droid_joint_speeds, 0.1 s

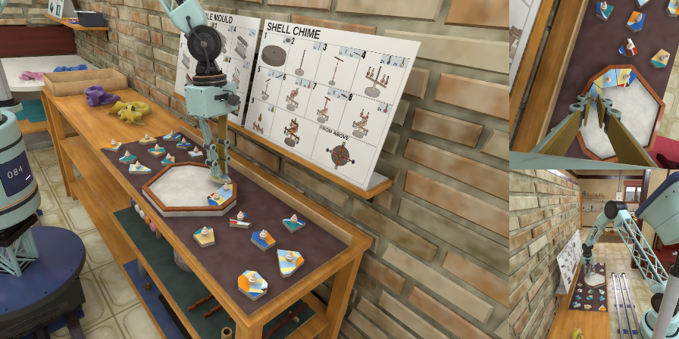R joints 2 40 104 -10 29 42, 835 -61 74, 13 -9 -99, -59 -81 0, 16. Torso joints 22. Base. Camera 975 -872 522, -4 88 -48, 99 8 7

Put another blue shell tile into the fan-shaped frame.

[0.00, 0.02, 0.02, -0.01, -0.04, 0.02, 1.00, 0.000, 0.000, 0.000, 0.00]
